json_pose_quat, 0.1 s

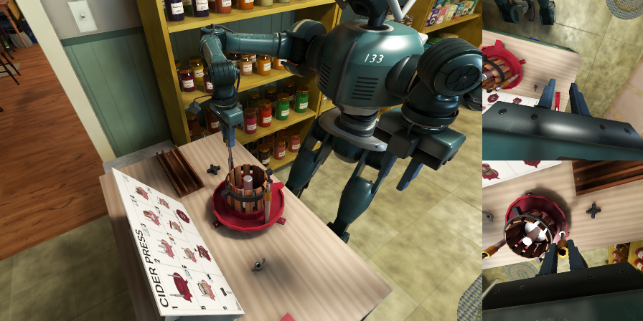R 456 -160 984, 0 1 -100, -18 -98 -1, 20. L 401 268 1095, -1 0 -100, 18 98 0, 28. Base. Camera 828 327 1438, -49 -57 -66, -74 67 -4
{"right": {"position": [0.456, -0.160, 0.984], "rotation": [0.005, -0.996, 0.089, 0.003], "gripper": 0.020}, "left": {"position": [0.401, 0.268, 1.095], "rotation": [0.006, -0.089, -0.996, -0.001], "gripper": 0.028}, "base": [0.000, 0.000, 0.000]}

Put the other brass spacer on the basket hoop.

{"right": {"position": [0.456, -0.160, 0.978], "gripper": 0.001}}
